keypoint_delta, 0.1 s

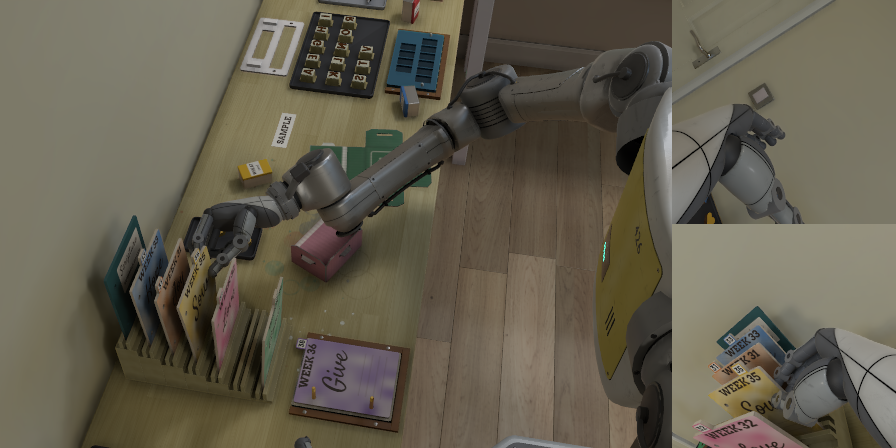R -182 1025 790, -31 26 -91, -94 4 33, 0, tips 18 44 133, 27 58 133, 6 57 131, -11 43 72. L -66 806 351, -67 -12 73, 74 2 68, 104, tips 9 10 133, 25 -112 135, 6 -113 135, -11 -113 131. Base. Camera 1176, 1 76 65, 100 -1 0

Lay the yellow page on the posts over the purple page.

R500483499t509538476i494483491m499483489r500500500 L500500500500500500500500500t500500500 B500500500
